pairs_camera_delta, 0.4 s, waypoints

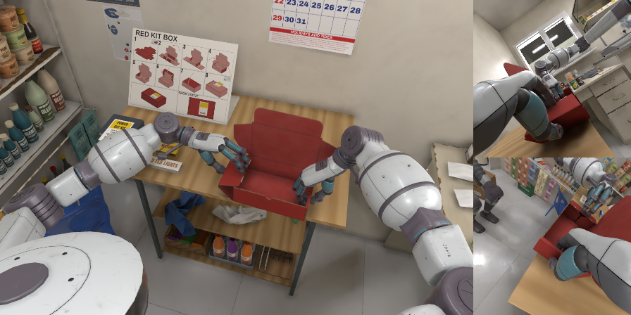R 250 131 1084, 18 72 67, -96 -4 29, 5, tips 30 73 141, 30 100 154, 6 98 155. L -6 35 1116, 65 68 35, -68 31 66, 49, tips 22 -15 153, 30 -82 155, 6 -88 157. Base. Camera 1720, 2 -69 -72

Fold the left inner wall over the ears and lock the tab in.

R: position x=+6 y=+13 z=+12 rotation rx=-1.1 ry=+2.0 rz=-1.5 grip=-5 thumb thumb_x=+2 thumb_y=+19 thumb_z=-15 index index_x=+0 index_y=-14 index_z=-1 middle middle_x=+0 middle_y=-10 middle_z=+0 | L: position x=+14 y=+5 z=+4 rotation rx=+2.0 ry=-4.7 rz=+3.8 grip=-15 thumb thumb_x=+1 thumb_y=-13 thumb_z=-1 index index_x=+0 index_y=+11 index_z=-3 middle middle_x=+0 middle_y=+12 middle_z=-5 | base forward=+0 left=+0 turn_left=+0.0
